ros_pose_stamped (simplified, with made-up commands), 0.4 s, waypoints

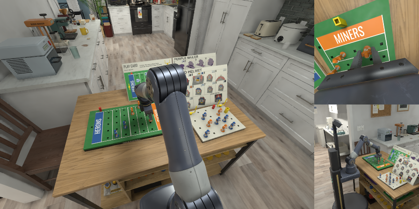R 569 36 93, 0 -17 -99, -100 1 -1, 29. Base. Head -14 44. Camera 21 133 726, 70 -18 -69, -25 -97 0
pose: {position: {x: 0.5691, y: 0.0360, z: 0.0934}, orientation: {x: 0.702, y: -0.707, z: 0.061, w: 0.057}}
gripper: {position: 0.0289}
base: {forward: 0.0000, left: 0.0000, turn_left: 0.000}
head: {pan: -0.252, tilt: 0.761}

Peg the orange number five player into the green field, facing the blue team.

pose: {position: {x: 0.5688, y: 0.0363, z: 0.0768}, orientation: {x: 0.703, y: -0.707, z: 0.049, w: 0.061}}
gripper: {position: 0.0000}
